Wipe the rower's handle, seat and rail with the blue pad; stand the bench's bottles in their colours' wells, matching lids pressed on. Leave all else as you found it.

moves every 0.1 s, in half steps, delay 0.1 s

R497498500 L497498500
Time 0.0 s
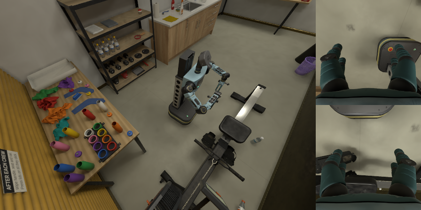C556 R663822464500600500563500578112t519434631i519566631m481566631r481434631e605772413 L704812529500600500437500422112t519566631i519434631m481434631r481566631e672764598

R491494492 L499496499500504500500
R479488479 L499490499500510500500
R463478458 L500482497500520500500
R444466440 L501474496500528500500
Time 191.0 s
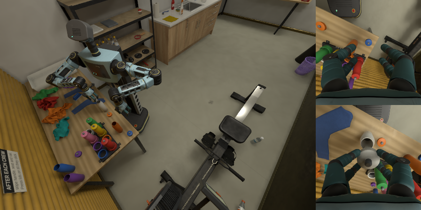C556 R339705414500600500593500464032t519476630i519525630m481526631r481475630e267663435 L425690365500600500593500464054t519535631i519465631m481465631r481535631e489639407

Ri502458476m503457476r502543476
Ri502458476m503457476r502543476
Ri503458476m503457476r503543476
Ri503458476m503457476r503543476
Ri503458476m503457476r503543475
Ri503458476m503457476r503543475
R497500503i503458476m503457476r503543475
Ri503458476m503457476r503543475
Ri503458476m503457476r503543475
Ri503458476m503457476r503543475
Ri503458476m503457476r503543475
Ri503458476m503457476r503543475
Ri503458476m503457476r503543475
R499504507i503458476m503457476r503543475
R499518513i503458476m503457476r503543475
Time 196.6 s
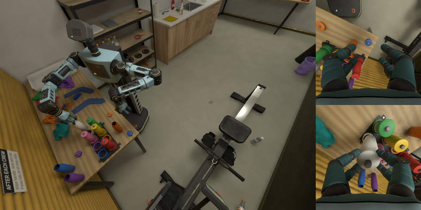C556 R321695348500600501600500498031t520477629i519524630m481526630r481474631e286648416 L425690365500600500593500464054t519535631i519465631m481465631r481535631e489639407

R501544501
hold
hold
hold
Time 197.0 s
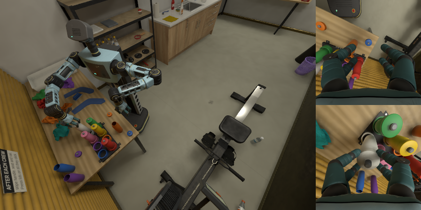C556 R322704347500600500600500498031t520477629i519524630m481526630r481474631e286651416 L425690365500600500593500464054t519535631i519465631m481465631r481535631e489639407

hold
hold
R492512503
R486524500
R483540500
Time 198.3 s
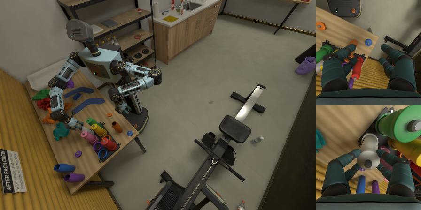C556 R320718347500600500600500498031t520477629i519524630m481526630r481474631e288658417 L425690365500600500593500464054t519535631i519465631m481465631r481535631e489639407

hold
hold
R496504501t499514496i500478492m500476492r500524492
R497502503t500499500i500501500m500499500r500499500
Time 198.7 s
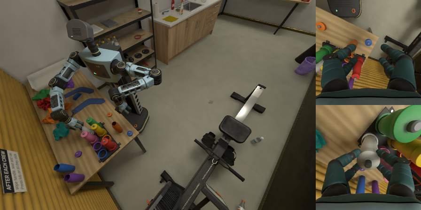C556 R320718347500600500600500498031t520477629i519524630m481526630r481474631e288658417 L425690366500600500593500464054t519535631i519465631m481465631r481535631e489639407

Rt500498500i500502500m500502500r500498500
Rt500496500i500504500m500504500r500496500
Rt499492501i500507500m500507500r500493500
Rt499491501i500508500m500507500r500493500
Rt499493501i500506501m500505500r500496500
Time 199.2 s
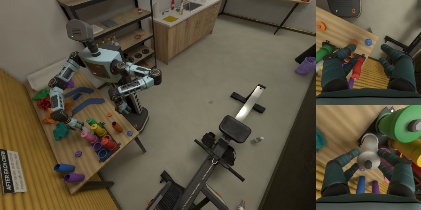C556 R319718347500600500600500498040t520472630i519529630m481530631r481470631e288658417 L425690365500600500593500464054t519535631i519465631m481465631r481535631e489639407

Rt499497501m500502501
hold
R497498503
Rm500499500
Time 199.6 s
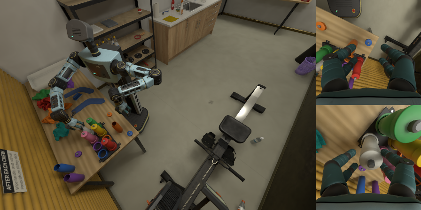C556 R319718347500600500600500498053t519465631i519535631m481535631r481466631e288658417 L425690365500600500593500464054t519535631i519465631m481465631r481535631e489639407

R497498503
hold
hold
R497478506 L485510510t500504500i500497500m500497500r500504500
R493458513500502500500 L469524520t500506500i500494500m500494500r500506500
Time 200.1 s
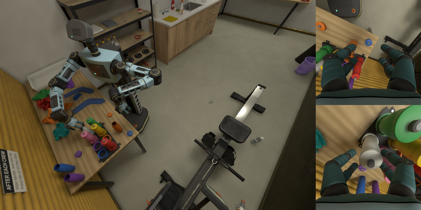C556 R319718347500600500600500498053t519465631i519535631m481535631r481466631e287658417 L425690365500600500593500464054t519535631i519465631m481465631r481535631e489639407

R479438533500504500500 L446542532
R465428555500508500500e434476533 L427556540
R447428582500510500500e410476554 L410570549
R434436604500512500500e399478571 L400578556
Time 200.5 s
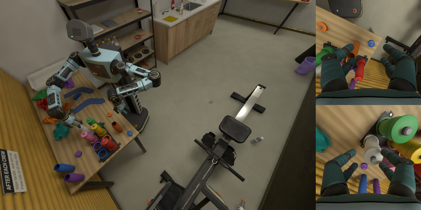C556 R317710351500600499600500496053t519465631i519535631m481534631r481466631e282655420 L419696369501600500593499464064t519540631i519460631m481460631r481540631e487641402

R426446618501514499500 L394582559
R423458626503516500500 L393584560
R422466631503516500500 L393584560
R420472632503516500500 L393586560
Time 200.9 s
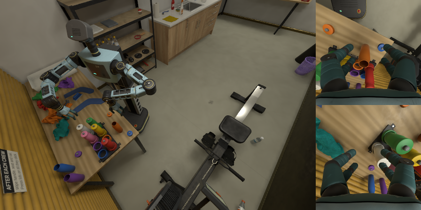C556 R306701367500600498599500489053t519465631i519535631m481534631r481466631e265652432 L403709377501600500593499464065t519541631i519459631m481459631r481540631e477649389

R419472631503516500500 L392586562
R419474631503516500500 L392586562e385576451
R422476631503516500500 L393586560e381570461
R422476631503518500500 L394586559e378570475
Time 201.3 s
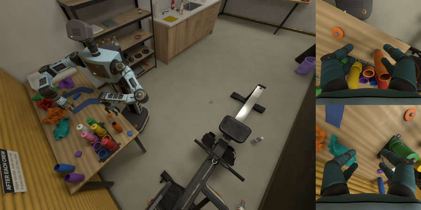C556 R295697385500600498598500481053t519465631i519535631m481534631r481466631e253651452 L388721385501600500593499464065t519541631i519459631m481459631r481540631e461662379

R422476631503518500500 L394588559
R423476629503516500500 L397588556
R429476624503516500500 L406586553
R436478611503514500500 L418580546
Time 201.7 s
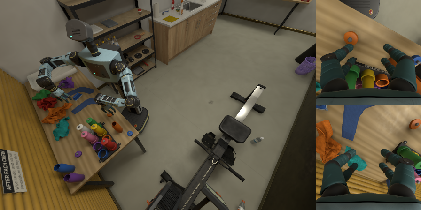C556 R281693407500600499596500471053t519465631i519535631m481534631r481466631e248645476 L369737395501600500593499464065t519541631i519459631m481459631r481540631e442673376

R448482589503512500500 L438568534
R462488567503508500500 L459554524
R479492541 L479534510
hold
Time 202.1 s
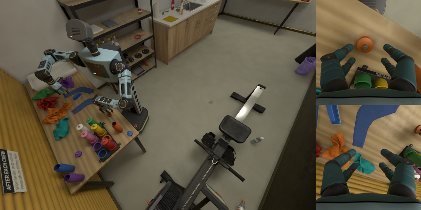C556 R272690422500600499594500465053t519465631i519535631m481534631r481466631e250639496 L357748401501600500593499464065t519541631i519459631m481459631r481540631e429681379

hold
hold
L501500501
hold
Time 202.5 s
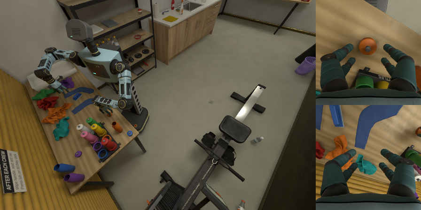C556 R270690425500600500593500464053t519465631i519535631m481534631r481466631e251638499 L356750402500600500593499464065t519541631i519459631m481459631r481540631e427682380

hold
hold
R506498500
R508498500
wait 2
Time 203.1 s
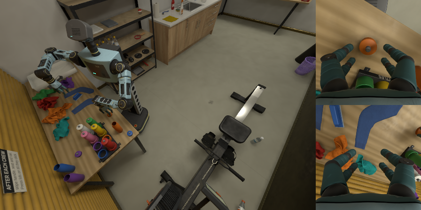C556 R271690425500600500593500464053t519465631i519535631m481534631r481466631e251639498 L356750402500600500593500464065t519541631i519459631m481459631r481540631e427682380

hold
L503502500t500499500i500501500m500501500r500499500
L503512500t500496500i500505500m500505500r500495500
L503524500
L501538501t500495500i500505500m500505500r500495500
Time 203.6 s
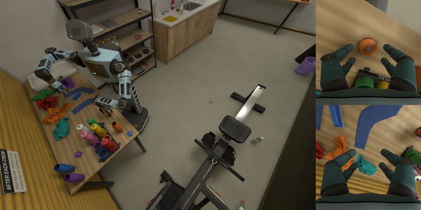C556 R271690425500600500593500464053t519465631i519535631m481534631r481466631e251639498 L356751402500600500593499464063t519540631i519460631m481460631r481539631e427682380

L501548501t500495500i500505500m500505500r500495500
L503548500t500495500i500505500m500505500r500495500
L503540500t500495500i500505500m500505500r500495500
Lt500495500i500505500m500505500r500495500
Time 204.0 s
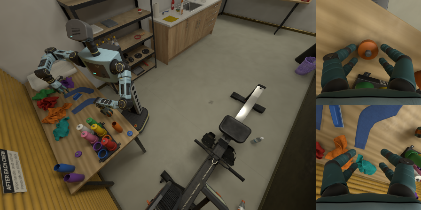C556 R271690425500600500593500464053t519465631i519535631m481534631r481466631e251639498 L355757402501600500593499464053t519534631i519465631m481465631r481534631e427684382

L501512501t500494500i500505500m500505500r500495500
Lt500494500i500505500m500505500r500495500
Lt500494500i500505500m500505500r500494500
Lt500499500i500501500m500501500r500494500
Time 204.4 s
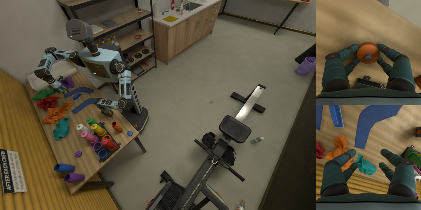C556 R271690425500600500593500464053t519465631i519535631m481534631r481466631e251639498 L356761402501600500593499464040t519527632i519471631m481471631r481528631e426685383

Lt500493498i500510498m500510498r500490498
Lt500481493i500529490m500528490r500474490
Lt500473488i500541480m500541480r500462480
L503496500t500479492i500534486m500534486r500468486
L503480500r500470487
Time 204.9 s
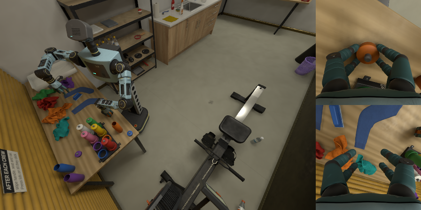C556 R271690425500600500593500464053t519465631i519535631m481534631r481466631e251639498 L355761402500600500593500464034t519524630i519473631m481473631r481524631e426685383

L504458499m500533486
L508430491
L518406481
L531390463t499478491i500537482m500537482r500466483e538448464
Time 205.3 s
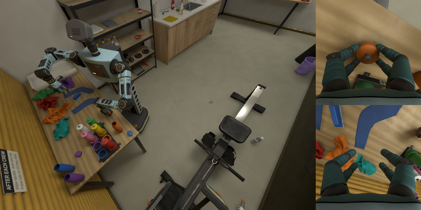C556 R271690425500600500593500464053t519465631i519535631m481534631r481466631e251639498 L356757401500600500593500464034t520523630i519473631m481473631r481524631e428683381

L543384447t499475489i500541479m500541479r500462480e551438463
L555388430t499472487i500544475m500544475r500459476
L563394419t499472488
L569402410r500459477
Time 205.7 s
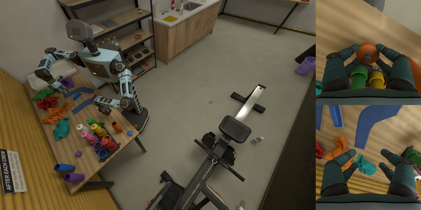C556 R271690425500600500593500464053t519465631i519535631m481534631r481466631e251639498 L360740395500600500593500464034t520523630i519473631m481474631r481524631e435675376

L574410405
L577418402
L580422399
L578424398
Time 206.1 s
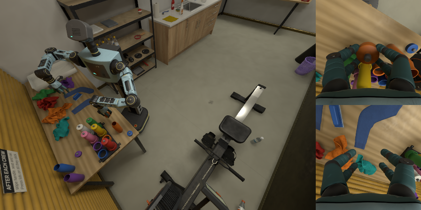C556 R271690425500600500593500464053t519465631i519535631m481534631r481466631e251639498 L372724379500600500593500464033t520523630i519473631m481474631r481524631e448665374

L578426398
L574432405
L567440412
R501500501 L555454430
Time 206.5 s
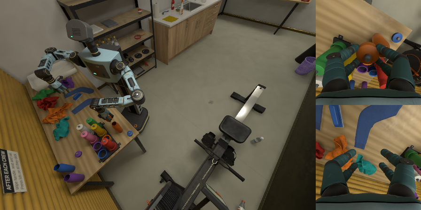C556 R271690425500600500593500464053t519465631i519535631m481534631r481466631e251639498 L384712363500600500593500464033t520523630i519473631m481474631r481524631e459656377

L541466447
L527480470
L514490486
hold
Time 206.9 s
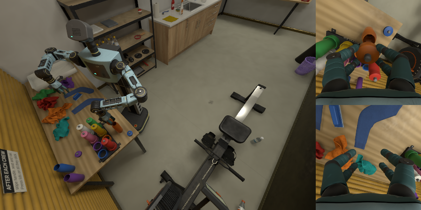C556 R271690425500600500593500464053t519465631i519535631m481534631r481466631e251639498 L391706353500600500593500464033t520523630i519473631m481474631r481524631e463653378

hold
hold
L503514508
L506528514
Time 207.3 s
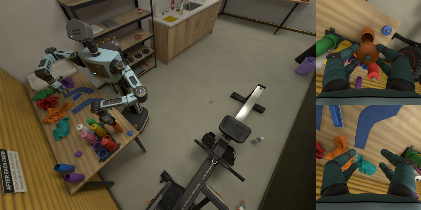C556 R271690425500600500593500464053t519465631i519535631m481534631r481466631e251639498 L392706352500600500593500464033t520523630i519473631m481474631r481524631e464653378

L507542518
L507548521
L506548517
L506546514e500506503
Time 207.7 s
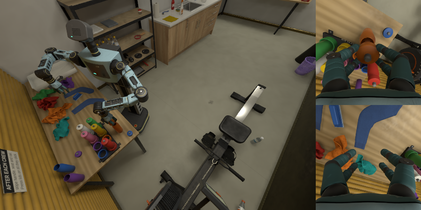C556 R271690425500600500593500464053t519465631i519535631m481534631r481466631e251639498 L393712355501600500593499464033t520523630i519473631m481474631r481524631e465654379

L504540507
L503536506
L503532503
L501532501
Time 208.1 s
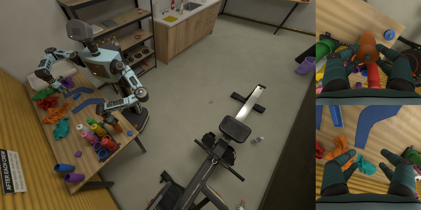C556 R271690425500600500593500464053t519465631i519535631m481534631r481466631e251639498 L393718356501600500593499464033t520523630i519473631m481474631r481524631e465656380

L501530501t498473489i501544475m501544475r501459477
L501530501
L501528501i501544475m501544475r501459477
L503532503i501543476m501543476r501459477
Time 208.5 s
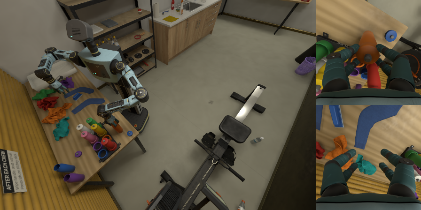C556 R271690425500600500593500464053t519465631i519535631m481534631r481466631e251639498 L393723356500600500593500464033t519524630i519474631m481474631r481524631e465657380

L501530501t499472487r500459476
L501528501
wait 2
L503508500501498499500
L501488499501492499500
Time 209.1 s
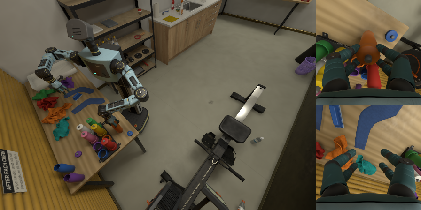C556 R271690425500600500593500464053t519465631i519535631m481534631r481466631e251639498 L393723356500600499593500464033t519524630i519475630m481475630r481525630e465657380

L496460493501486499500
L486428483500478500500
L470402471500472500500t499473489i500539480m500540480r500461480
L457394458500468500500t499479493i500532487m500532487r500469487
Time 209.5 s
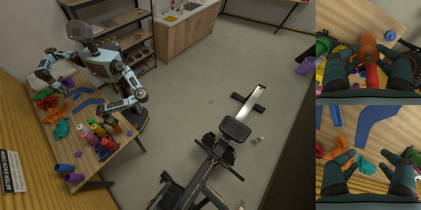C556 R271690424500600500593500464053t519465631i519535631m481534631r481466631e251639498 L392719355500600500595499470033t519524630i519474630m481475630r481524630e464657380

L440400441500468500500t499477491i500535484m500535484r500465484
L429414427500468500500t499474489i500539480m500539480r500462480
L422432417500466500500t499471487i500543477m500543476r500458477
L420450416500464500500e396476460
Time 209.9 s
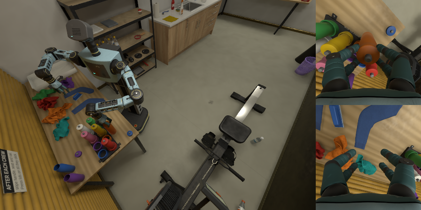C556 R271690425500600500593500464053t519465631i519535631m481534631r481466631e251639498 L385705348501600500599499485034t519524630i519474630m481474630r481525630e455654374

L429480427499464501500e408486471
L444508442497466500500
L464530465497474500500
L481538479497480500500
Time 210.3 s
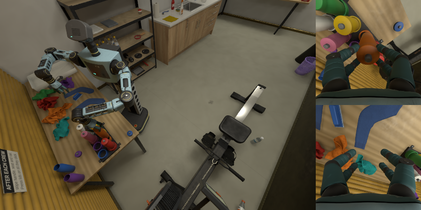C556 R271690424500600500593500464053t519465631i519535631m481534631r481466631e251639498 L373698335501600501600499504033t519524630i519474630m481475630r481524630e440651368

L494530492
L500518497
hold
hold
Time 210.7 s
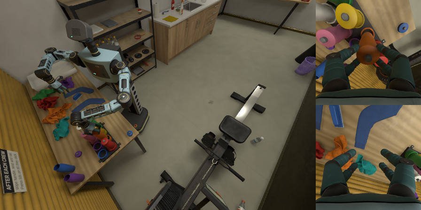C556 R271690425500600500593500464053t519465631i519535631m481534631r481466631e251639498 L369703331501600501599499515033t519524630i519474630m481475630r481524630e436653368

hold
hold
L503512506
L504526510
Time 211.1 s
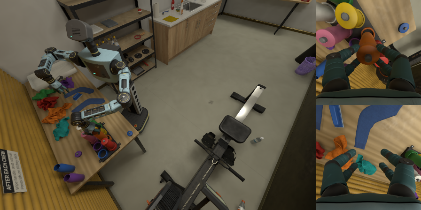C556 R271690425500600500593500464053t519465631i519535631m481534631r481466631e251639498 L369704331501600500599499515033t519524630i519474630m481475630r481524630e436653368

L506542511
L504550510
L503554506
L501552504
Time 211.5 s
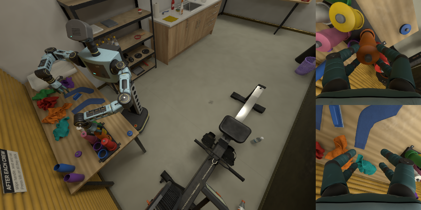C556 R271690425500600500593500464053t519465631i519535631m481534631r481466631e251639498 L370711333501600500599499515033t519524630i519474630m481475630r481524630e437656369

L501544501
L501534501
L501520501
hold
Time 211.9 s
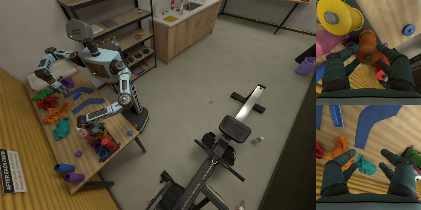C556 R271690425500600500593500464053t519465631i519535631m481534631r481466631e251639498 L369717333501600500599499515033t519524630i519474630m481475630r481524630e436659369

L503504503
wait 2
Lt499478492i500534485m500534485r500467485
L504502501t500492498i500512497m500512497r500488497
Lt500501500i500499500m500499500r500501500
Lt500503500i500497500m500497500r500503500
L503502503t500505500i500496500m500496500r500505500
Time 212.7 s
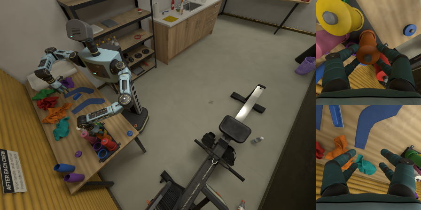C556 R271690425500600500593500464053t519465631i519535631m481534631r481466631e251639498 L369718333501600500599499515036t520525630i519472630m481473631r481525630e436659369

Lt499509500i500493500m500493500r500508500
Lt499508501i500492501m500493500r500508501
Lt499505501i500496501m500496500r500505501
hold
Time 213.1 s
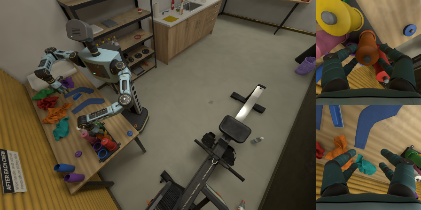C556 R271690424500600500593500464053t519465631i519535631m481534631r481466631e251639498 L369718333501600500599499515050t519533630i519466630m481467631r481533630e436659369

Li500501500
hold
L503488500t500506500i500494500m500494500r500506500
L504472501
L510446504500502500500
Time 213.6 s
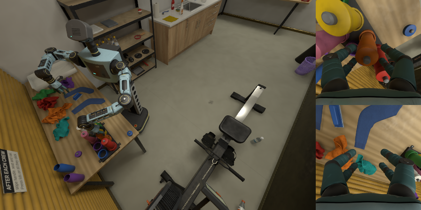C556 R271690425500600500593500464053t519465631i519535631m481534631r481466631e251639498 L369718333501600500599499515055t519536631i519464631m481465631r481536631e436659369

L523424508500506500500
L548416514500514500500
L581428523500524500500e579466514
L609456532500532500500e605472528
